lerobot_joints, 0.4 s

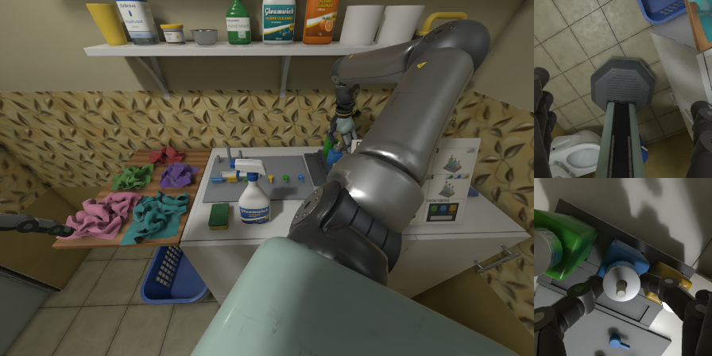R joints 27 125 -60 80 -68 24 -92, 151 -809 985, -10 -15 -98, -90 44 3, 31, tips 0 -26 145, 23 87 141, 0 23 146, -23 79 145. L joints 143 10 -117 96 -69 50 -98, 485 29 1132, 0 0 -100, 0 -100 0, 126, tips 0 76 145, 23 -74 147, 0 -74 147, -23 -74 147. Torso joints 675. Base. Head -61 42. Camera 94 -75 1408, 36 -64 -68, -87 -49 0
{"right_j1.pos": 26.6, "right_j2.pos": 124.5, "right_j3.pos": -59.9, "right_j4.pos": 80.4, "right_j5.pos": -68.2, "right_j6.pos": 24.5, "right_j7.pos": -91.9, "right_grip.pos": 25, "right_thumb_x.pos": 0.0, "right_thumb_y.pos": -26.2, "right_thumb_z.pos": 144.5, "right_index_x.pos": 23.0, "right_index_y.pos": 86.9, "right_index_z.pos": 141.2, "right_middle_x.pos": 0.0, "right_middle_y.pos": 22.5, "right_middle_z.pos": 146.3, "right_ring_x.pos": -23.0, "right_ring_y.pos": 79.4, "right_ring_z.pos": 144.9, "left_j1.pos": 142.6, "left_j2.pos": 10.2, "left_j3.pos": -117.2, "left_j4.pos": 95.9, "left_j5.pos": -69.0, "left_j6.pos": 49.7, "left_j7.pos": -97.7, "left_grip.pos": 100, "left_thumb_x.pos": 0.0, "left_thumb_y.pos": 75.7, "left_thumb_z.pos": 144.9, "left_index_x.pos": 23.0, "left_index_y.pos": -74.0, "left_index_z.pos": 146.6, "left_middle_x.pos": 0.0, "left_middle_y.pos": -74.0, "left_middle_z.pos": 146.6, "left_ring_x.pos": -23.0, "left_ring_y.pos": -74.0, "left_ring_z.pos": 146.6, "t1.pos": 675.0, "forward.pos": 0.0, "left.pos": 0.0, "turn_left.pos": 0.0, "pan.pos": -60.5, "tilt.pos": 42.4}

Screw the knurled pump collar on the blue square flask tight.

{"right_j1.pos": 26.6, "right_j2.pos": 124.5, "right_j3.pos": -60.0, "right_j4.pos": 80.4, "right_j5.pos": -68.1, "right_j6.pos": 24.5, "right_j7.pos": -92.0, "right_grip.pos": 32, "right_thumb_x.pos": 0.0, "right_thumb_y.pos": -30.6, "right_thumb_z.pos": 144.7, "right_index_x.pos": 23.0, "right_index_y.pos": 87.2, "right_index_z.pos": 141.8, "right_middle_x.pos": 0.0, "right_middle_y.pos": 26.4, "right_middle_z.pos": 146.4, "right_ring_x.pos": -23.0, "right_ring_y.pos": 79.4, "right_ring_z.pos": 145.0, "left_j1.pos": 142.6, "left_j2.pos": 10.3, "left_j3.pos": -117.2, "left_j4.pos": 95.9, "left_j5.pos": -69.0, "left_j6.pos": 49.7, "left_j7.pos": -97.7, "left_grip.pos": 100, "left_thumb_x.pos": 0.0, "left_thumb_y.pos": 75.7, "left_thumb_z.pos": 144.9, "left_index_x.pos": 23.0, "left_index_y.pos": -74.0, "left_index_z.pos": 146.6, "left_middle_x.pos": 0.0, "left_middle_y.pos": -74.0, "left_middle_z.pos": 146.6, "left_ring_x.pos": -23.0, "left_ring_y.pos": -74.0, "left_ring_z.pos": 146.6, "t1.pos": 675.0, "forward.pos": 0.0, "left.pos": 0.0, "turn_left.pos": 0.0, "pan.pos": -60.5, "tilt.pos": 42.4}
